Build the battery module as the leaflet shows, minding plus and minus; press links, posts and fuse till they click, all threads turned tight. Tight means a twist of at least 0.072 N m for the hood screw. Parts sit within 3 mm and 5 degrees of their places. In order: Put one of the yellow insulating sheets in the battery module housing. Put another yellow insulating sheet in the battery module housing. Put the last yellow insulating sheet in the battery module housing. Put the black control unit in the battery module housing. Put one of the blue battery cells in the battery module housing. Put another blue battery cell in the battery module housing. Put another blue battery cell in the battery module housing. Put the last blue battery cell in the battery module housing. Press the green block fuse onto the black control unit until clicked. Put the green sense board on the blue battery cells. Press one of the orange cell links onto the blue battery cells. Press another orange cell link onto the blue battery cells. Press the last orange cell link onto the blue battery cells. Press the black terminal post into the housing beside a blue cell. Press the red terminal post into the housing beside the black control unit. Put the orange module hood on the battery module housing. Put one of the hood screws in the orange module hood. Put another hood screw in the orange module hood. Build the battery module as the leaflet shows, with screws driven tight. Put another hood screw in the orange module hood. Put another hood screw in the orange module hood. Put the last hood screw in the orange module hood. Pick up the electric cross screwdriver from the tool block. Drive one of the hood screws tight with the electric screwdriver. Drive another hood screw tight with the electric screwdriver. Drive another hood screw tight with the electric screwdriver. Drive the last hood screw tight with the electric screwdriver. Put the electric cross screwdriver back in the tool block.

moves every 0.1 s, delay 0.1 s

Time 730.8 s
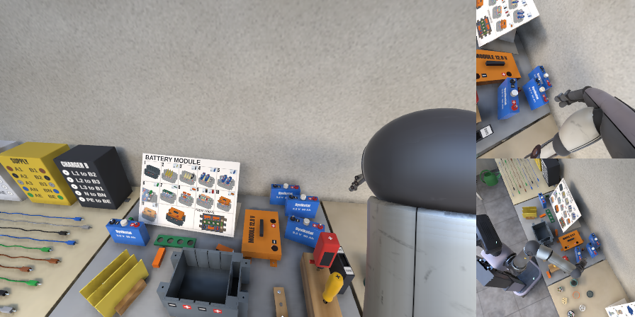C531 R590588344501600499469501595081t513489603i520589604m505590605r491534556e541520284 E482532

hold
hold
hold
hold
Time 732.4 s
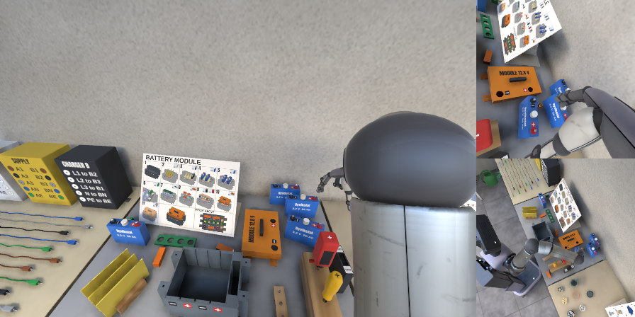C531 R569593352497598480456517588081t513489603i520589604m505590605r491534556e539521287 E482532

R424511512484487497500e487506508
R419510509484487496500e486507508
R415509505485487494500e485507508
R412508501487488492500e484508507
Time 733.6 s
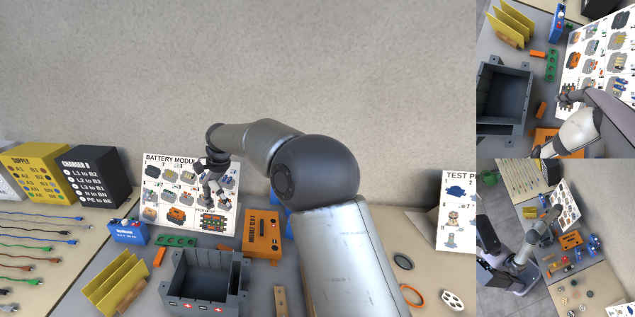C531 R486597348535582455439556555081t513489603i520589604m505590605r491534556e523530294 E482532

R422492477511492501500e484513506
R425494476512491503500e483516507
R427496476513489506500e483517508
R430497476513488508500e484519508
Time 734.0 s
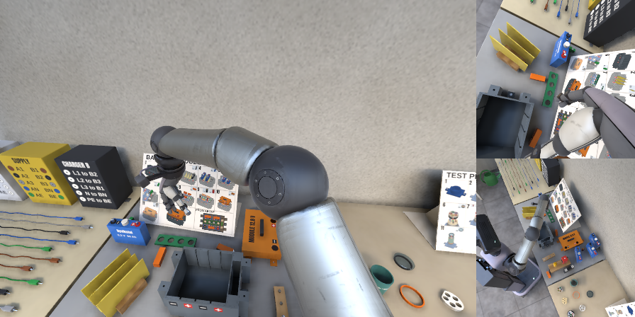C531 R460595342538587469433549556081t513489603i520589604m505590605r491534556e517534296 E482532

R433496477513488511500e485520508
R437493478512489513500e486520508
R442489479510491515500e488519507
R448485481509493516500e489517506
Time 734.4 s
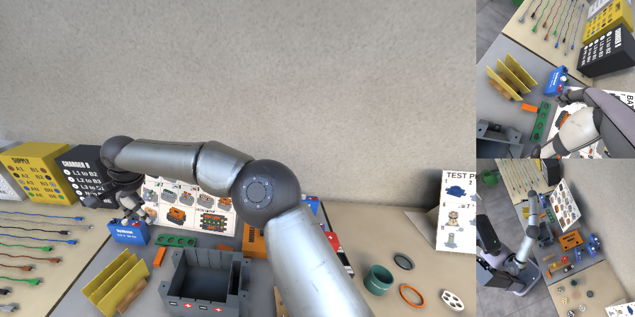C531 R440594336532594485422535552081t513489603i520589604m505590605r491534556e512541299 E482532

R454483483507495516500e491516505
R460482485506496515500e492514504
R467482488505497514500e493512504
R473483490504498512500e495511503
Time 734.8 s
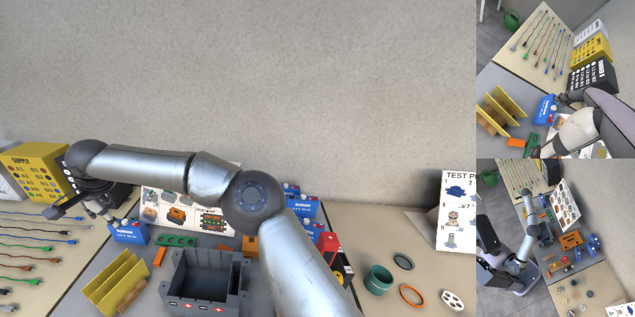C531 R421589330514599496414514549081t513489603i520589604m505590605r491534556e508546301 E482532

R479485493503499510500e496509502
R485487494502500508500e497507502
R490491496501500506500
hold
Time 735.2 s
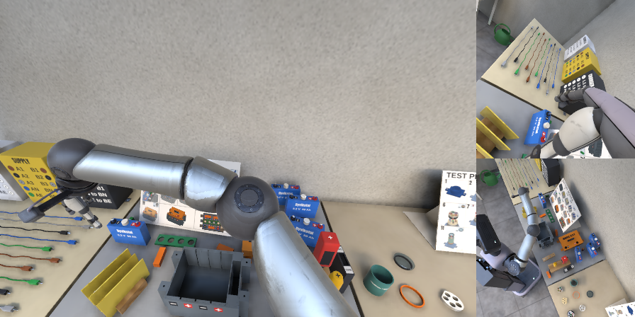C531 R414584328502600500412502548081t513489603i520589604m505590605r491534556e506549301 E482532

hold
R499499499
hold
hold
hold
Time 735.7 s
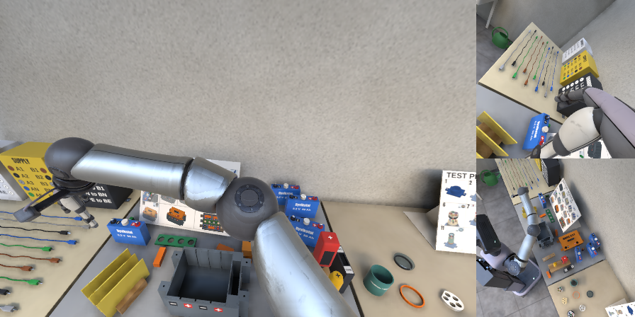C531 R413583328500600500412500548081t513489603i520589604m505590605r491534556e506550301 E482532

hold
hold
R501499498
hold
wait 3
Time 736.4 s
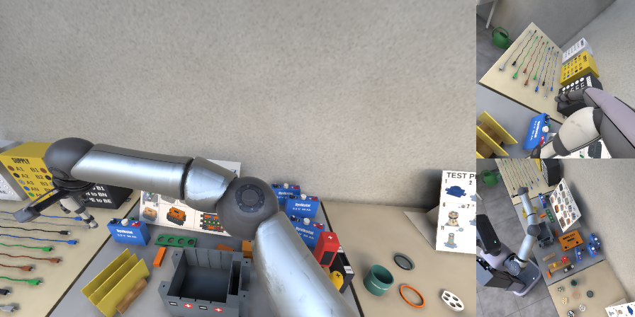C531 R413583327500600500412500548081t513489603i520589604m505590605r491534556e506550302 E482532

R498506499t500504501i500495501m500498500
R497514500t500519504i500488503m500490501r500500498
R495520500t500504501i500495501m500495500r501500500
R495522500t500504500i500496500m500496500r500500501
R495522500t500500499r500500501
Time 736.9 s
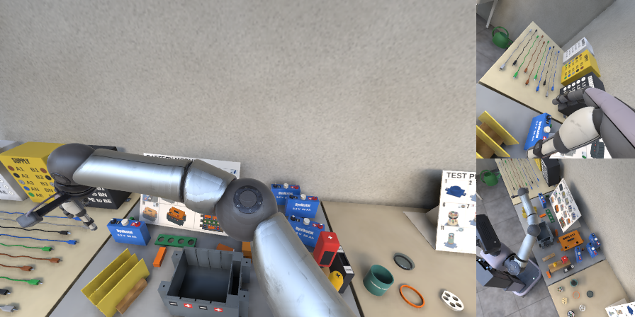C531 R412587328500600500412500548069t513500606i520581606m505583606r492534555e506551302 E482532

R495522500t500517501i500493501m500491500r500500498
R495521500t500500499i500499500m500497500r500500499
R495521500t500500499i500498499m500496499r500500501
R495521500t500496499m500496500r500500501e497513503
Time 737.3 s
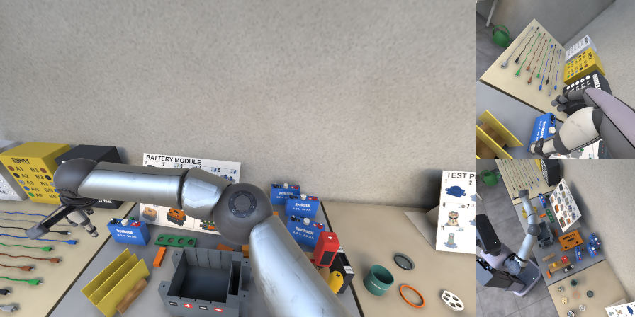C531 R410593328500600500412500548060t513505606i520577606m505579606r492534555e504554302 E482532

R495522501500499500500t500502500i500495500m500495500
R496522501t500504500i500495500m500495500
R496522501t500508500i500495500m500495500
R495521500t500503500i500496500m500495500
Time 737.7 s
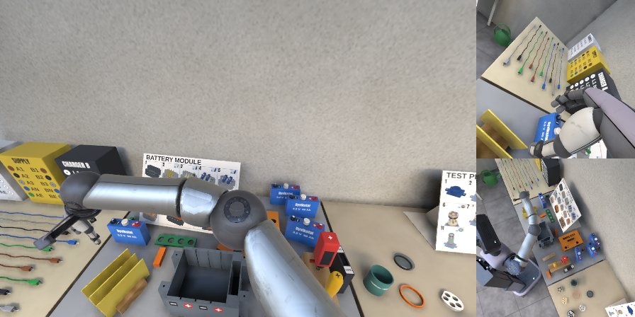C531 R409602328500600500412500547057t513504605i520574606m505574605r492534555e503558303 E482532

R495522500t500506500i500495500m500495500
R495522500t500503500i500495500m500495500
R495524500t500507500i500495500m500495500
R495526500t500503500i500495500m500495500
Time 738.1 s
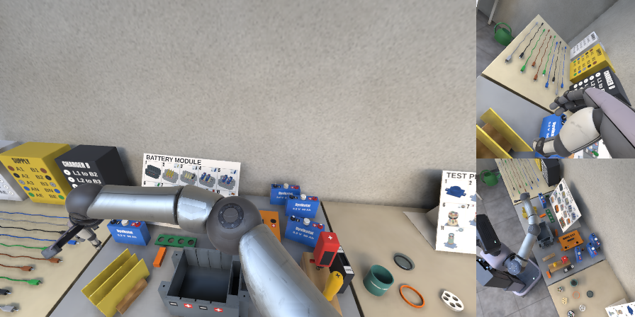C531 R407610329500600500412500547045t513510605i520568605m505568605r492534555e501562303 E482532

R495529500500500501500t500507500i500495500m500495500
R496537500t500504500i500495500m500495500e494521501
R496542500t500505500i500495500m500495500e494526501
R497544500t500505500i500495500m500495500
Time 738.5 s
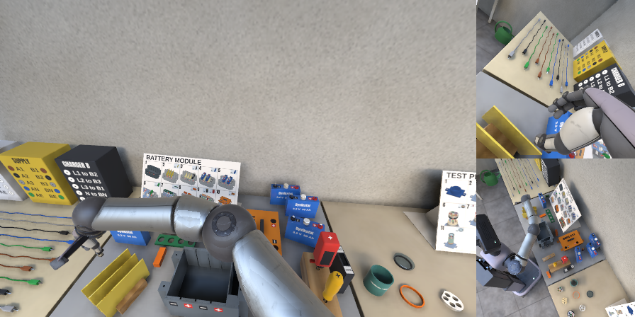C531 R405619329500600500412500547033t513516605i520562605m505562605r492534555e499567303 E482532

R498539500t500505499i500497500m500498500
R499526499t502522493i499489497m500490496r500500498
Rt500502500i500499500m500499500r500501500
Rt501513496i499493498m500493498r500500499
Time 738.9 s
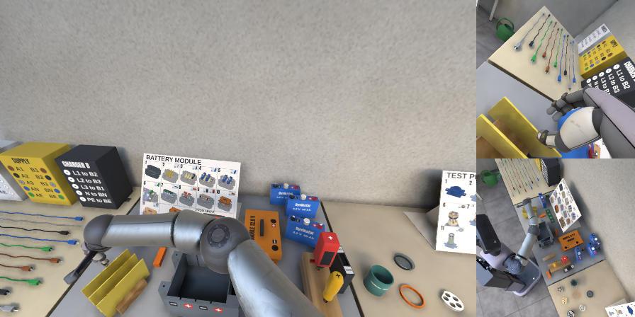C531 R404633329500600500412500547019t513524604i520556605m505556605r492534555e497574303 E482532

Rt499491503i501504501m500504502r500500501
hold
Rt499491502
R500504500
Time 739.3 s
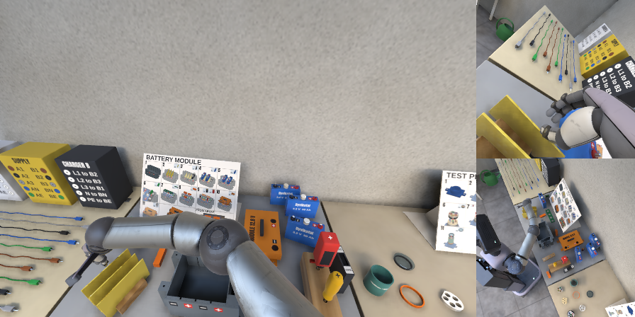C531 R404634329500600500412500547016t513526604i520555605m505555605r492534555e497575303 E482532

R501514499501500501500
R502522499
R502525499502499501500
R502520500
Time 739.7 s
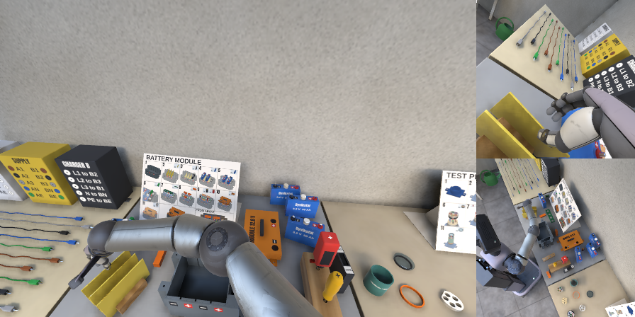C531 R405638329499600500412499547022t513522604i520556605m505557605r492534555e497576303 E482532

R501513499501500501500
hold
hold
Rt500505500i500496500m500495500
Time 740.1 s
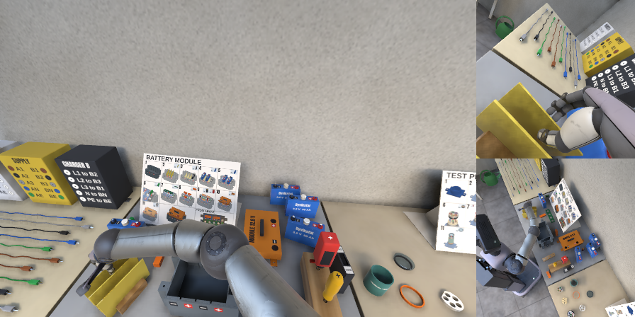C531 R405643329498600502412497547022t513522604i520556605m505557605r492534555e497579303 E482532

hold
Rt500505500i500496500m500495500
Rt500504500i500496500m500495500
Rt500504500i500496500m500495500
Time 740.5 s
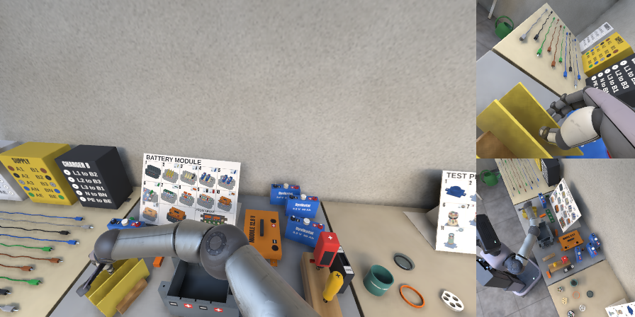C531 R405643329498600502412497547013t513527604i520553605m505552605r492534555e497579303 E482532

Rt500504500i500496500m500495500
Rt500504500i500495500m500495500
Rt500504500i500495500m500495500
Rt500504500i500495500m500495500
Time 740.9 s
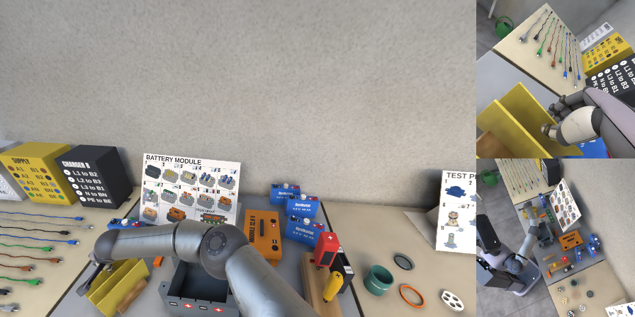C531 R405643329498600502412497547004t513531604i520548605m505547606r492534555e497579303 E482532

Rt500499500i500495500m500499499
Rt500504498i499499499m500498498
Rt501508497i499499499m500497498r500500498
Rt501509497
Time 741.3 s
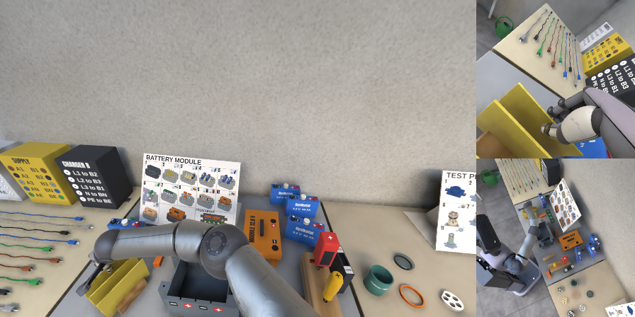C531 R405643329498600502412497547001t513531605i521544606m505545606r492534555e497579303 E482532

Ri499498499m500496499r500500497
Ri499497499
Rr500500498
Rm499496498r500500498
hold
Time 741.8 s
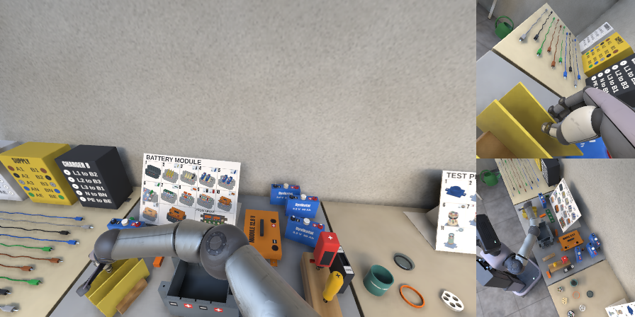C531 R405643329498600502412497547000t513533604i520545605m506544606r492534552e497579303 E482532

R500497499t501509497i499497498m499495497r500500498
R500487499t501513495i499494497m500493496r500501498
R501474499t501514495i499494498
R502458499r500501498e508478504
R506447498500499500500i499495498e512472506
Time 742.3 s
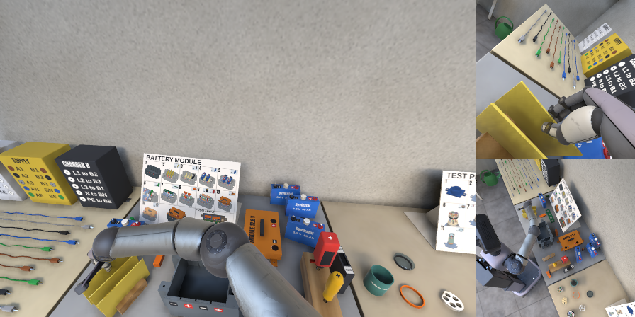C531 R405640329498600502412497547000t513533604i520544605m506544605r492535549e498577303 E482532

R514436498500497500500e522465509
R526432498501495499500e533460512
R544439496501492499500r500501499e550461517
R559451495502490499500e564467519
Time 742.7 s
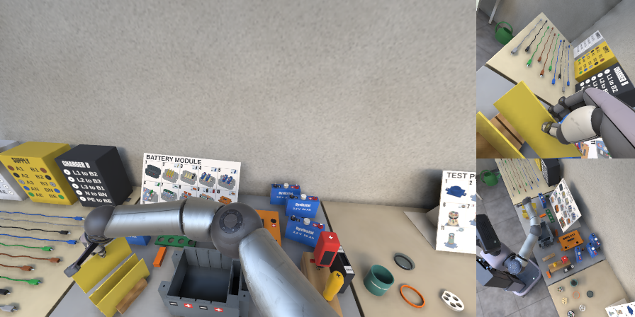C531 R409621329498600502410497544000t513533604i520545605m506544605r492535548e504565306 E482532

R572470494502488499500e575477519
R578485494502487499500e580487515
R581499493501487498500e582495509
R582507493501487498500e580505504
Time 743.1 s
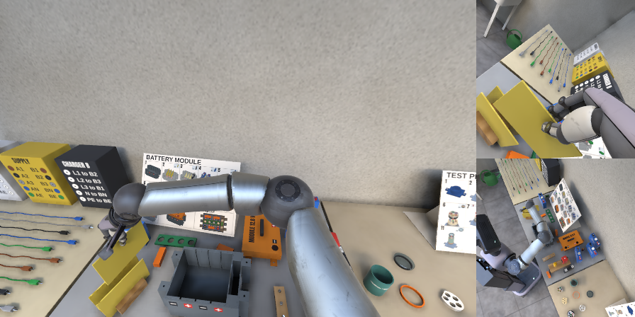C531 R430608328498600505406497533000t513533604i520545605m506544605r492536547e527556312 E482532

R580510493501487497500e579511498
R576512493501487498500
R558517494501490498500
R538522496501493498500
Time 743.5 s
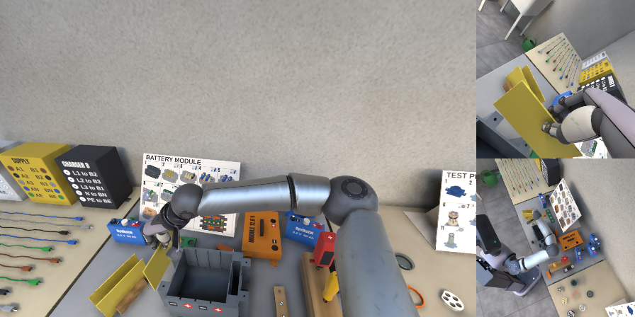C531 R457610326499600506402498518000t513533604i520545605m506544605r492536547e553558312 E482532

R518519497
hold
hold
hold
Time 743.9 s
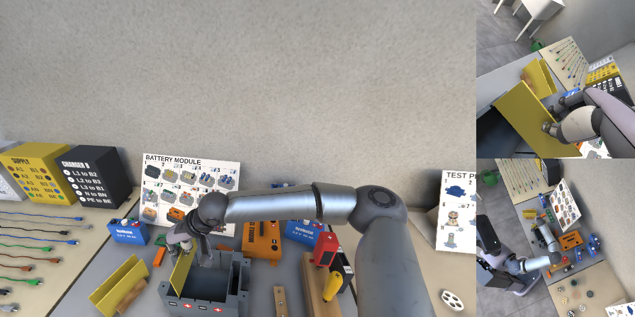C531 R467616325500600507401500512000t513533604i520545605m506544605r492536547e562562310 E482532

hold
hold
Rt502513495m498492496
hold
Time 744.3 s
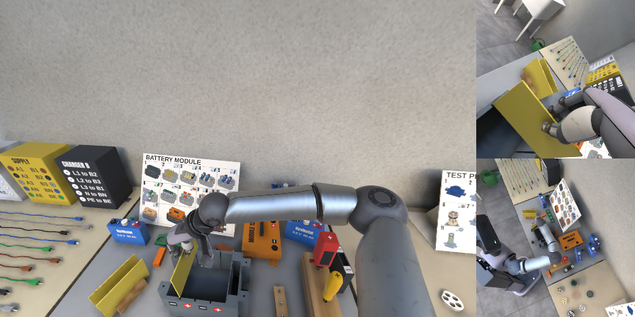C531 R467617325501600507401500512000t513533604i520545605m506544605r492536547e562562310 E482532

R498499500
hold
hold
Rt501514495m499494497
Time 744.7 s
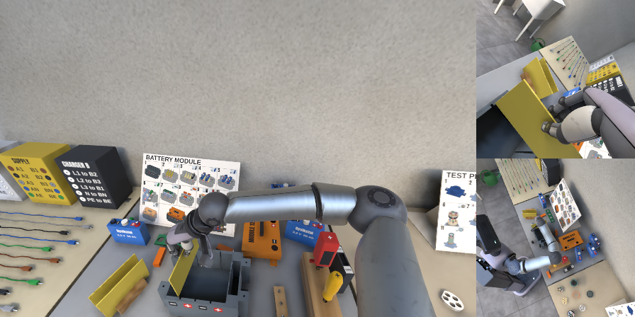C531 R467617326501600507401500512000t513533604i520545605m505543605r492536547e562562311 E482532

hold
hold
R499501499501496502500
R499502499501493503500
R500503499501491503500
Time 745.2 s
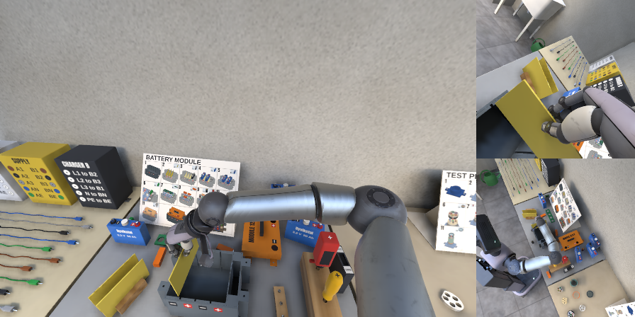C531 R467617326500600507401499512000t513534604i520545605m504544605r492536547e562562311 E482532

R500502499501492503500
hold
R499500499501497501500
hold
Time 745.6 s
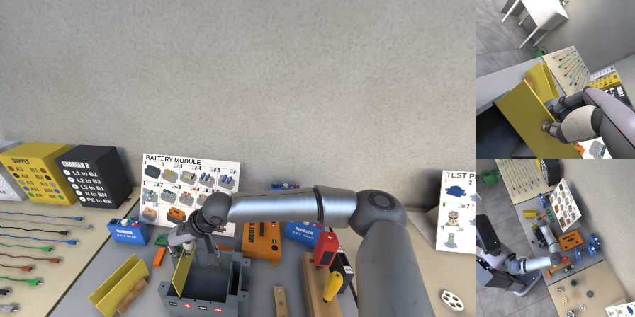C531 R466618326496600508400496502000t513534604i520545605m504544605r492536547e564564311 E482532

hold
hold
Rt500513495
R500500498
hold
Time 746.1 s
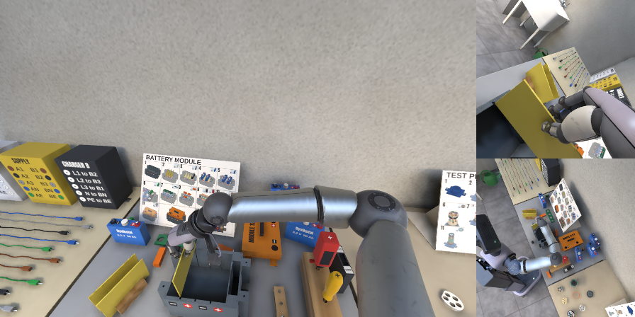C531 R466618326496600509400496501000t513534604i520545605m504544605r492536547e564564311 E482532

R500502498501501501500
R499504498
R499505498
R499505498500500500500
